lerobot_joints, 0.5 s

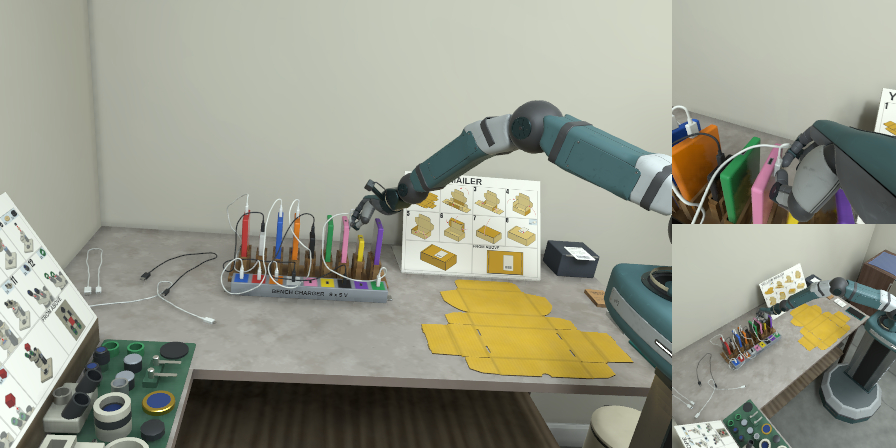R joints 57 70 62 -3 47, 521 -643 158, 56 -6 -83, -4 -100 4, 0, tips 17 36 107, 18 59 109, 7 45 62. Torso joints 767. Base. Camera 695 742 707, -9 -93 -37, -99 6 10
{"j1.pos": 56.9, "j2.pos": 70.2, "j3.pos": 62.4, "j4.pos": -3.0, "j5.pos": 46.6, "grip.pos": 0, "thumb_x.pos": 17.2, "thumb_y.pos": 36.3, "thumb_z.pos": 106.6, "index_x.pos": 18.1, "index_y.pos": 58.7, "index_z.pos": 108.9, "middle_x.pos": 6.7, "middle_y.pos": 44.9, "middle_z.pos": 62.5, "t1.pos": 767.3, "forward.pos": 0.0, "left.pos": 0.0, "turn_left.pos": 0.0}

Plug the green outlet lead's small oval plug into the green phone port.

{"j1.pos": 56.4, "j2.pos": 70.8, "j3.pos": 60.9, "j4.pos": -2.3, "j5.pos": 46.0, "grip.pos": 0, "thumb_x.pos": 18.7, "thumb_y.pos": 40.1, "thumb_z.pos": 104.9, "index_x.pos": 19.0, "index_y.pos": 53.1, "index_z.pos": 105.6, "middle_x.pos": 6.7, "middle_y.pos": 45.1, "middle_z.pos": 62.7, "t1.pos": 767.3, "forward.pos": 0.0, "left.pos": 0.0, "turn_left.pos": 0.0}
